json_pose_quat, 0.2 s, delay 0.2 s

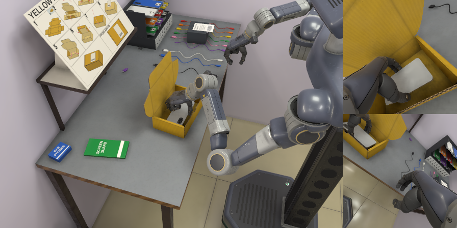R 339 -271 142, -14 0 -99, 99 0 -14, 30, tips 15 24 124, 24 70 125, 6 70 125, -10 40 66, -21 39 60. L 528 2 38, 0 0 -100, -99 14 0, 68, tips 15 -3 124, 24 -85 125, 6 -85 125, -10 -42 56, -22 -42 51. Base. Camera 273 907 1005, 21 -65 -73, -96 -29 -2
{"right": {"position": [0.339, -0.271, 0.142], "rotation": [0.051, -0.706, -0.705, 0.048], "gripper": 0.030, "thumb": [0.015, 0.024, 0.124], "index": [0.024, 0.070, 0.125], "middle": [0.006, 0.070, 0.125], "ring": [-0.010, 0.040, 0.066], "little": [-0.021, 0.039, 0.060]}, "left": {"position": [0.528, 0.002, 0.038], "rotation": [0.001, 0.655, -0.756, -0.001], "gripper": 0.068, "thumb": [0.015, -0.003, 0.124], "index": [0.024, -0.085, 0.125], "middle": [0.006, -0.085, 0.125], "ring": [-0.010, -0.042, 0.056], "little": [-0.022, -0.042, 0.051]}, "base": [0.000, 0.000, 0.000]}

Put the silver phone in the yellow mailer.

{"right": {"position": [0.339, -0.271, 0.143], "rotation": [0.050, -0.706, -0.705, 0.049], "middle": [0.006, 0.069, 0.125], "ring": [-0.010, 0.040, 0.065]}, "left": {"position": [0.529, 0.002, 0.020], "rotation": [0.002, 0.655, -0.756, 0.000], "gripper": 0.053, "thumb": [0.016, -0.022, 0.124], "index": [0.024, -0.076, 0.125], "middle": [0.007, -0.075, 0.124], "ring": [-0.010, -0.042, 0.057]}}
